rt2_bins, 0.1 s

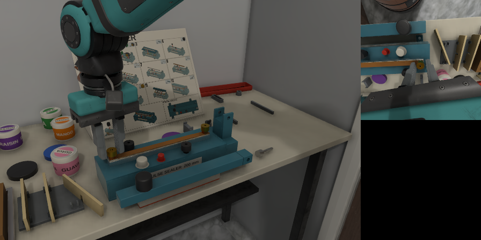R 513 317 86, 0 0 -100, -39 92 0, 25. Camera 33 313 379, 86 -24 -45, -27 -96 0

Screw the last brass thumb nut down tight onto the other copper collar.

0 128 128 127 128 129 169 196
